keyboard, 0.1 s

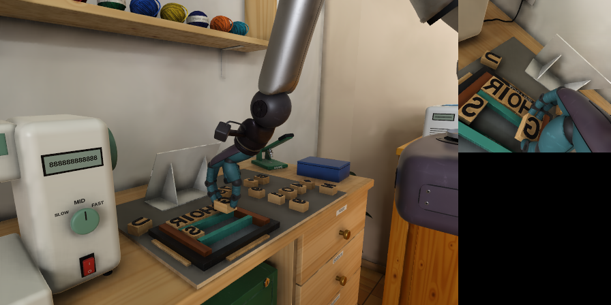R -14 231 599, 0 100 0, -71 0 70, 37, tips 15 19 124, 24 72 126, 6 72 125, -10 43 55, -22 42 51. Base. Camera 1062, 0 20 98, 100 1 0

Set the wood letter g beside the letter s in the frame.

> a8 f1 s13 x15
